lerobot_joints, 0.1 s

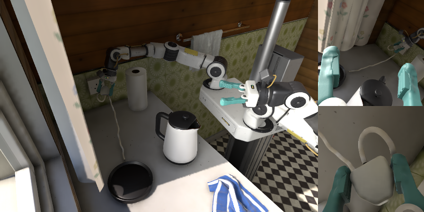R joints 41 75 85 52 113 -70 -54, 670 -253 182, 40 22 -89, 84 -47 26, 48. L joints 113 105 137 138 121 -46 5, 354 252 410, 85 -52 -7, -51 -85 11, 72. Torso joints 697. Camera 723 674 747, -28 -75 -60, -94 35 0
{"right_j1.pos": 40.9, "right_j2.pos": 74.8, "right_j3.pos": 85.5, "right_j4.pos": 52.1, "right_j5.pos": 113.0, "right_j6.pos": -70.0, "right_j7.pos": -53.8, "right_grip.pos": 67, "left_j1.pos": 112.6, "left_j2.pos": 104.5, "left_j3.pos": 137.4, "left_j4.pos": 137.5, "left_j5.pos": 120.9, "left_j6.pos": -45.7, "left_j7.pos": 4.5, "left_grip.pos": 100, "t1.pos": 696.9}

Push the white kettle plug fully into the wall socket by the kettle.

{"right_j1.pos": 36.7, "right_j2.pos": 73.4, "right_j3.pos": 82.0, "right_j4.pos": 48.5, "right_j5.pos": 109.3, "right_j6.pos": -72.9, "right_j7.pos": -59.0, "right_grip.pos": 53, "left_j1.pos": 112.6, "left_j2.pos": 104.5, "left_j3.pos": 137.4, "left_j4.pos": 137.5, "left_j5.pos": 120.9, "left_j6.pos": -45.8, "left_j7.pos": 4.5, "left_grip.pos": 100, "t1.pos": 697.0}
